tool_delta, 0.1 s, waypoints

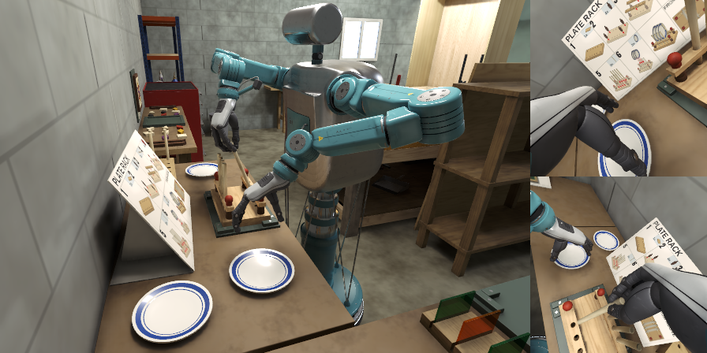R -91 273 865, 30 95 9, -60 26 -75, 3, tips 15 38 124, 24 54 125, 6 57 125. L -10 411 671, 0 100 0, 95 0 32, 96, tips 15 12 123, 21 -106 124, 4 -106 125. Base. Camera 516, 0 39 92, 100 -1 0

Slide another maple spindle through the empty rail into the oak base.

R500500502499500500498t500509497i499496498m500495498 L500500499500500500500 B500500500
